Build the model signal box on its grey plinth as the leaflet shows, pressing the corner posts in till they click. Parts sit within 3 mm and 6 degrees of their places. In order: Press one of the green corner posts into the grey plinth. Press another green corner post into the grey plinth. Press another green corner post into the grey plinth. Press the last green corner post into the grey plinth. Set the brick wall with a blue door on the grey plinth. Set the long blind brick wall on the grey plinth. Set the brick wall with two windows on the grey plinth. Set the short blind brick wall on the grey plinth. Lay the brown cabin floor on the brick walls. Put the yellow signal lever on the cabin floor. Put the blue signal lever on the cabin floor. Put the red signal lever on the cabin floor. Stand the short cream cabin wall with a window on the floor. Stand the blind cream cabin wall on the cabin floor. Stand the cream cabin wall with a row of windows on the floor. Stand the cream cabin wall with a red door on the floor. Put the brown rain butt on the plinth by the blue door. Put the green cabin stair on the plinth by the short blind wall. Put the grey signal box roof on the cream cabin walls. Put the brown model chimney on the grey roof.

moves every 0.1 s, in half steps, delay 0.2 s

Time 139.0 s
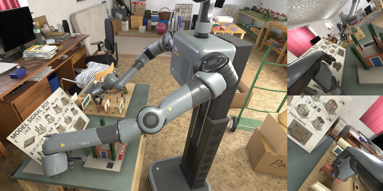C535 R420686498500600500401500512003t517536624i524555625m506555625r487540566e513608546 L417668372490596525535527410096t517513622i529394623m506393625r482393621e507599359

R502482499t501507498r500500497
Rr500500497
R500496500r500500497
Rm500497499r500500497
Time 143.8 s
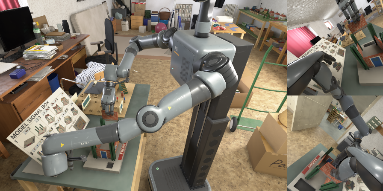C535 R458651429496600496490496401001t517538623i524555625m506555624r487542557e491591538 L417668372490596525535527410096t517513622i529394623m506393625r482393621e506598360

hold
R500504500
R500524500
R500548500
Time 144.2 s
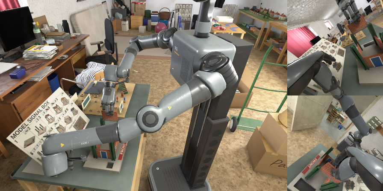C535 R458651429496600496490496401001t517538623i524555625m506555624r487542557e491591538 L417668372490596525535527410096t517513622i529394623m506393625r482393621e506598360

R500564500
R501574502
R500576500
R500576500
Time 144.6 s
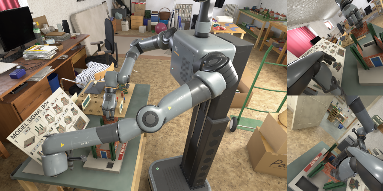C535 R458664429497600496490496401001t517538623i524555625m506555624r487542557e492598536 L417668372490596525535527410096t517513622i529394623m506393625r482393621e506598360

R500572500
R500566500499502503500
R500548500
R501532502
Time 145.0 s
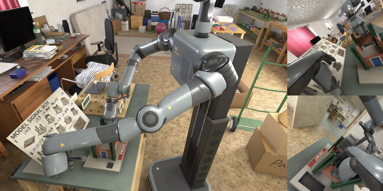C535 R458680429496600496490496401001t517538623i524555625m506555624r487542557e494605532 L417668372490596525535527410096t517513622i529394623m506393625r482393621e506598360

R501514502500500500500
R500504500m500496498r500501499
hold
hold
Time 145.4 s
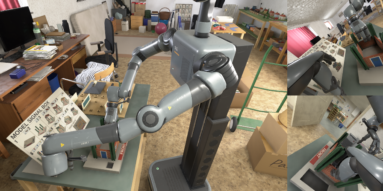C535 R458684429496600496490496401001t517538623i524555625m506555624r486543557e495607531 L417668372490596525535527410096t517513622i529394623m506393625r482393621e506598360

Rt500505499i500497499m500497499
Rt500502500i500499500m500499500
Rt500499500i500501500m500501500
Ri500501500m500501500
Rt500498500i500502500m500502500
Rt500498500i500503500m500503500
Rt500495500i501505500m500506500r500499502
Rt500497500r500498506
Rt500497500i500503500r500497507
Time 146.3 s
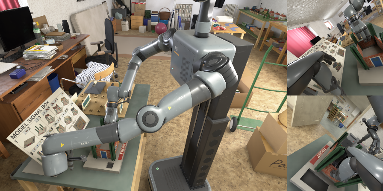C535 R458685429496600496490496401009t517534623i525559625m506559625r486543557e495607531 L417668372490596525535527410096t517513622i529394623m506393625r482393621e506598360

Rt500499500r500498506
Rr500500504
Rr500500503
hold
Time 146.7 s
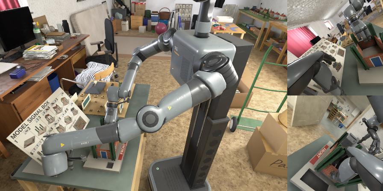C535 R458685429496600496490496401014t517532623i525562625m506562625r487540564e495607531 L417668372490596525535527410096t517513622i529394623m506393625r482393621e506598360

hold
R500472500t500494500i501506500m500506500r500500501
R500442500t500492500i501508500m500508500
R500416500t500493500
R503404501e485450523
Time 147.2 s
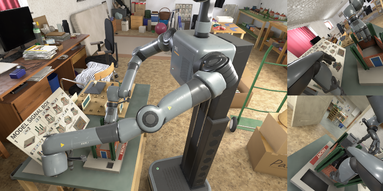C535 R458680429496600496490496401020t517529623i525565625m506566625r487540567e494605533 L417668372490596525535527410096t517513622i529394623m506393625r482393621e506598360

R499410509502504499500
R498428522502508499500
R492452552499516498500
R484474585499524498500
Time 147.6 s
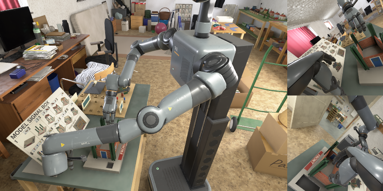C535 R458661431495600497487496401030t517524623i526570625m506570625r487540567e493595539 L417668372490596525535527410096t517513622i529394623m506393625r482393621e507599359

R483492602501528497500
R482504607502528499500
R480512608500530500500
R480514608499532498500
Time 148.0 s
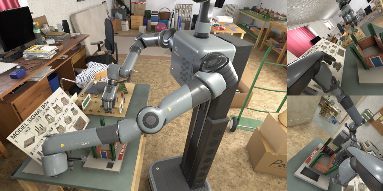C535 R454656449496600498470496405030t517523623i526570625m506570625r487540567e504585552 L417668372490596525535527410096t517513622i529394623m506393625r482393621e507599359

R482518607501534497500
R481522605502534499500
R481524605502534499500
R480524608502536499500
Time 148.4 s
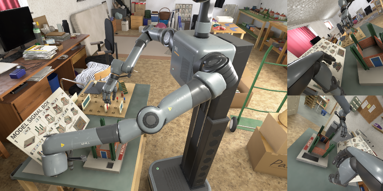C535 R450660473496600499447497415030t517523623i526570625m506570625r487540567e515575559 L417668372490596525535527410096t517513622i529394623m506393625r482393621e507599359

R480524608500536500500
R481526605499536498500
R481528605501536497500
R481530605502536499500
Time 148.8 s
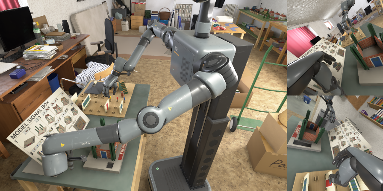C535 R446665497497600500426497433030t517523623i526570625m506570625r487540567e523569562 L417668372490596525535527410096t517513622i529394623m506393625r482393621e507599359

R483530604500536500500
R483530604500536500500
R481530605500536500500
R481532603500536500500
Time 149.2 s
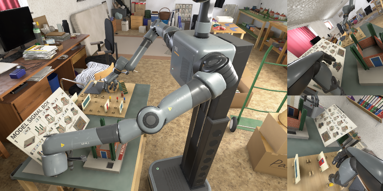C535 R442671520498600500411499455030t517523623i526570625m506570625r487540567e529572564 L417668372490596525535527410096t517513622i529394623m506393625r482393621e507599359

R481534603500534500500
R483534602500532500500
R483534602502532499500
R482536601502532499500
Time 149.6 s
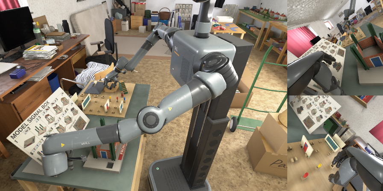C535 R437678543499600500402499480030t517523623i526570625m506570625r487540567e532578564 L417668372490596525535527410096t517513622i529394623m506393625r482393621e507599359

R481538599500530500500
R484538594500526500500
R487532573500520500500
R491524550500514500500
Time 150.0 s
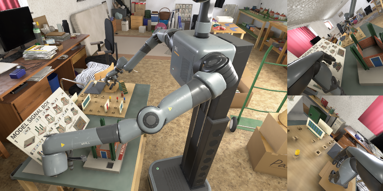C535 R433686565499600500400499504030t517523623i526570625m506570625r487540567e529586562 L417668372490596525535527410096t517513622i529394623m506393625r482393621e507599359

R495512525
hold
hold
R500500500502500499500
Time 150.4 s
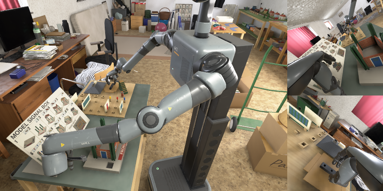C535 R432691575499600499401499512030t517523623i526570625m506570625r487540567e526588561 L417668372490596525535527410096t517513622i529394623m506393625r482393621e507599359

hold
hold
R498510501
R496520501
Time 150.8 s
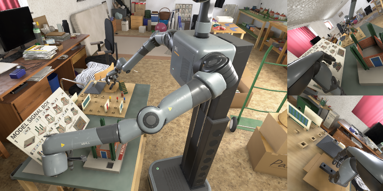C535 R432691575500600500401500512030t517523623i526570625m506570625r487540567e526588561 L417668372490596525535527410096t517513622i529394623m506393625r482393621e507599359

R497524499
R497522499
R500514500
hold
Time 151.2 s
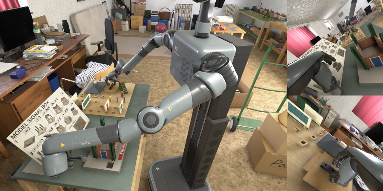C535 R431695575500600500401500512030t517523623i526570625m506570625r487540567e524592559 L417668372490596525535527410096t517513622i529394623m506393625r482393621e507599359

hold
Rt500503500i500497500m500497500
Rt500506500i500495500m500495500
Ri500495500m500495500
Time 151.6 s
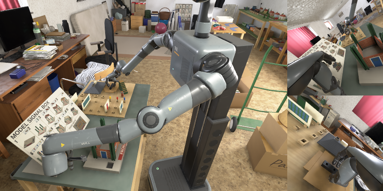C535 R431696575500600500401500512029t517524623i526570625m506570625r487540567e524593559 L417668372490596525535527410096t517513622i529394623m506393625r482393621e507599359

Rt500504500i500495500m500495500
Rt500504500i500495500m500495500
Ri500495500m500495500
Rt500504500i499495500m500495500
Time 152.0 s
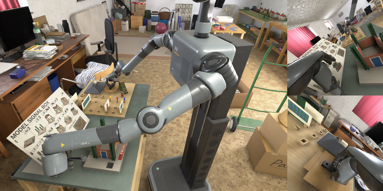C535 R431696575500600500401500512017t517530623i525563625m506563625r487540567e524593559 L417668372490596525535527410096t517513622i529394623m506393625r482393621e507599359

Rt500500499i500499500m500499500
Rt501506498i500497499m500497498r500500499
Rt501512496i500495498m500495497r500500497
R500498500t502516495i499493497m500493496
R500486500m500494497r500500497
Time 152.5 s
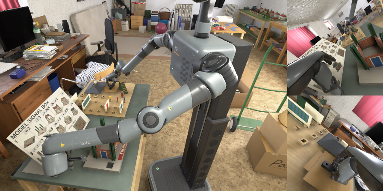C535 R431696575500600500401500512012t517532623i525560625m506560624r487540566e524593559 L417668372490596525535527410096t517513622i529394623m506393625r482393621e507599359

R500474500r500500497
R500480500t501514496r500500497
R502492499i499493498r500500497
hold
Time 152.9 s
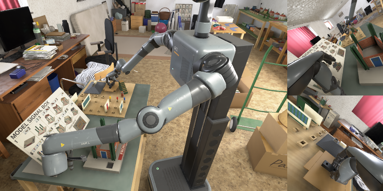C535 R431693575500600501401500512011t517533623i525560624m506560624r487540562e525590560 L417668372490596525535527410096t517513622i529394623m506393625r482393621e507599359

Rr500501497
R500496500
R500472500
R500446500i499492497r500501499
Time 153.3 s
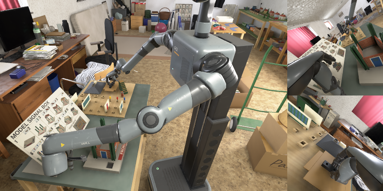C535 R431692575500600500401500512011t517533623i525561625m506560624r487541558e525590560 L417668372490596525535527410096t517513622i529394623m506393625r482393621e507599359

R502422499e506424515
R502410495e502408512
R504416475r500501499
R507432450498500501500
